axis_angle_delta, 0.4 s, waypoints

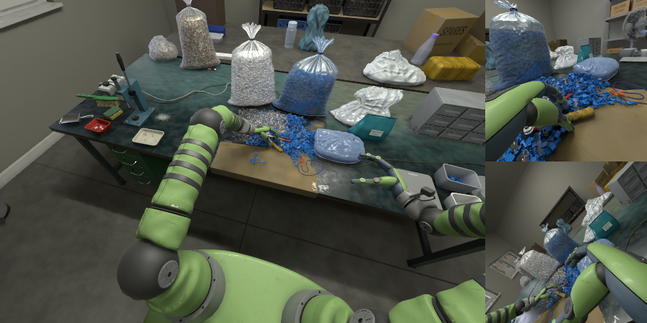R 559 -269 259, 28 94 -19, 95 -29 -5, 118, tips 15 -28 141, 23 110 144, 6 110 144. L 799 81 19, -9 -48 -87, -79 57 -23, 36, tips 16 -42 146, 23 -92 144, 6 -93 144. Camera 45 20 838, 58 17 -79, 28 -96 0

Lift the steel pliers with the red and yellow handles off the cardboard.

right position: 0.0 0.0 0.0
left position: -0.1 -0.1 -0.4; rotation: -1.00 -0.05 -0.07 0.4; gripper: 2.8; thumb: -0.1 -0.9 -0.2; middle: 0.0 0.0 0.0
